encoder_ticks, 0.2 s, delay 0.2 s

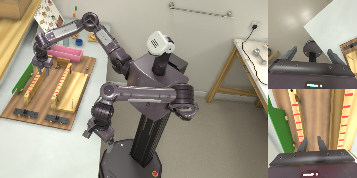R joints 2 119 -31 85 -64 32 49, 328 -641 135, 0 1 -100, -58 82 1, 36. L joints 143 6 -127 79 -74 57 154, 511 51 327, 0 0 -100, 0 -100 0, 110. Torso joints 730. Base. Camera 990 457 1280, -61 -38 -69, -65 74 17
2068,3404,1697,3016,1323,2412,2604,36,3678,2112,600,2951,1204,2697,3796,110,730,0,0,2048

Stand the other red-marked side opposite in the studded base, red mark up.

1827,3360,1882,2826,1314,2448,2532,36,3678,2116,602,2956,1205,2693,3798,110,731,0,0,2048
